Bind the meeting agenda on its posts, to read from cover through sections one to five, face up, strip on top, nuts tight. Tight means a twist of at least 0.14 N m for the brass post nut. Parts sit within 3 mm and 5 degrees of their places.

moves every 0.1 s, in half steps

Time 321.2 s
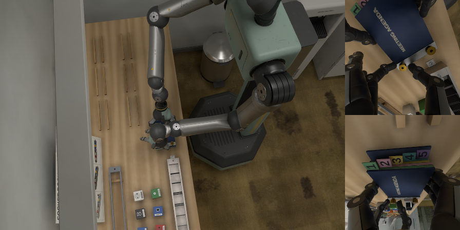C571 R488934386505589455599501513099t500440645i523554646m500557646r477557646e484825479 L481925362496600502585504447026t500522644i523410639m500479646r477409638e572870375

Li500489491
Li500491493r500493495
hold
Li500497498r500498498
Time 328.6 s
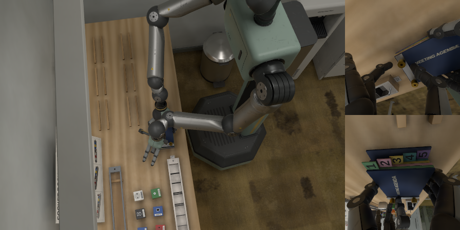C571 R487933386504589454599501511099t500439645i523554647m500556647r477555647e484825479 L480926362498600496547504588039t500527645i523398629m500471647r477399630e566868368

L504494500t500499500m500506500
L502488501r500498498
L500474500t500499500
L501462498
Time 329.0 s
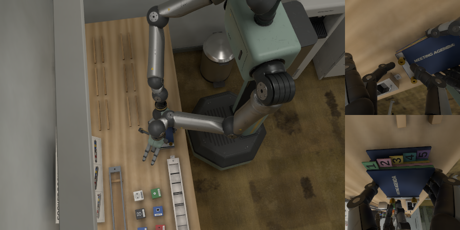C571 R487933386504589454599501511099t500439645i523554647m500556647r477555647e484825479 L480922362498600496547505588033t500526645i523398629m500476647r477399631e566868366

L503470499
L503488499
hold
hold
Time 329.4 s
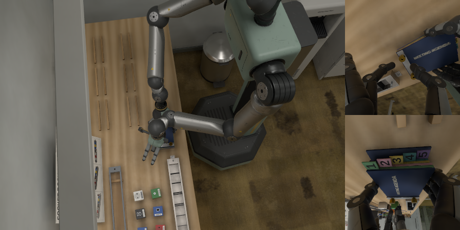C571 R487933386504589454599501511099t500439645i523554647m500556647r477555647e484825479 L480920361498600496547504588032t500526645i523398629m500476647r477399631e566868363

L502498501500456500500t500499500m500502500r500498498
L502500501500420500500t500497499m500504499r500499499
L503500499500442500500t500491498i500503502m500513496r500501500
Lt500499500i500500499m500502500r500498498
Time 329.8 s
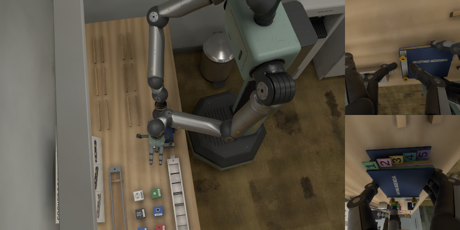C571 R487933385504589454599501511099t500439645i523554647m500556647r477555647e484825479 L480920362499600496509504599021t500522644i523399631m500483645r477401633e563867361

Lt500500501i500499499m500497501r500496496
L502498501500500500500t500502501r500496496
Lr500496496
L502500501500496500500m500499500
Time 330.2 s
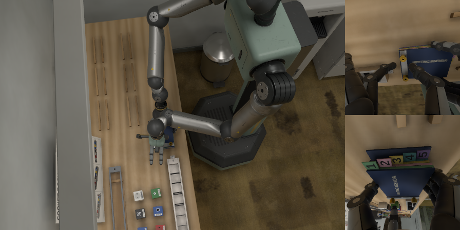C571 R487933386504589454599501511099t500439645i523554647m500556647r477555647e484825479 L480920362500600496508504600027t500523645i523397629m500478646r477401633e563866361

L496510500500478500500r500496496
L491522500500462500500
L493526501498472499500
L498522499498490499500
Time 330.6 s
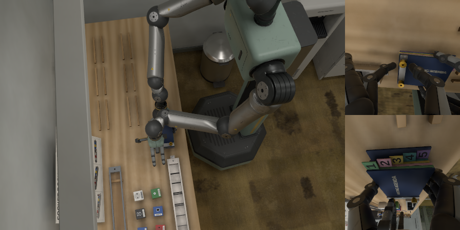C571 R487933386504589454599501511099t500439645i523554647m500556647r477555647e484825479 L478925362501600496489505599027t500523645i523397629m500479646r477402633e560866366

L503512499499498502500r500496496
hold
hold
Lr500496496
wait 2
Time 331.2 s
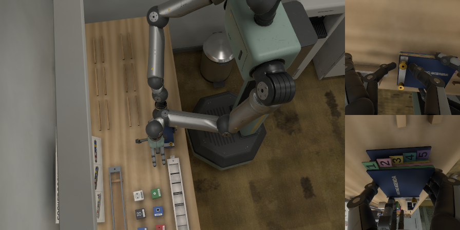C571 R487933385504589454599501511099t500439645i523554647m500556647r477555647e484825479 L479926361500600495489505599027t500523645i523397629m500479646r477402633e560866367

L502500501t500498500m500501500
Lt500495500m500505500
Lt500495500
Lt500495500m500505500
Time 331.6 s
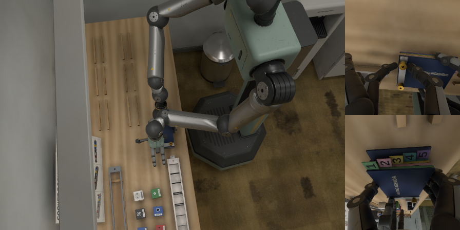C571 R487933385504589454599501511099t500439645i523554647m500556647r477555647e484825479 L479926362500600495489505599019t500519645i523397629m500482646r477402633e560866368

Lt500495500m500505500
Lt500495500m500505500
Lt500500499m500505500
Lt500495498i500501501m500507497r500496496
Lt500486494i500505504m500520490r500498499
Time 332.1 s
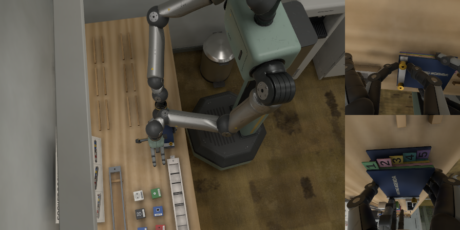C571 R487933385504589454599501511099t500439645i523554647m500556647r477555647e484825479 L479926361500600495489505599013t500517645i523398629m500486647r477402633e560866368

Lt500477489i500506505m500531482r500501501
Lt500476488i500506505m500532481r500505503
Lt500476488i500506505m500532481r500507505
Li500506505r500506505
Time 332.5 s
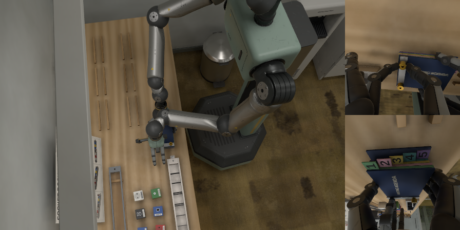C571 R487933385504589454599501511099t500439645i523554647m500556647r477555647e484825479 L479926362500600495489505599011t500515644i523405636m500487646r477407637e560866368

Lt500477489i500507505r500507504
Li500507504r500507504
L501496498500506500500i500505503r500506504
L501496498500532500500i500506503r500507504
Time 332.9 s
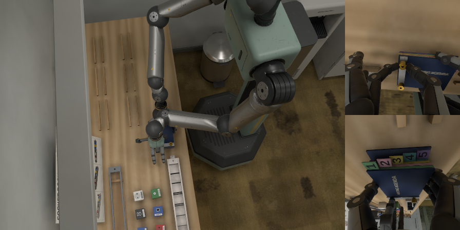C571 R487933385504589454599501511099t500439645i523554647m500556647r477555647e484825479 L479926362501600495493505600011t500515644i523413640m500487646r477414642e560866368

L501496498502554501500i500507504
L501496498502540501500r500502501
Li500505502m500532481r500502501
hold
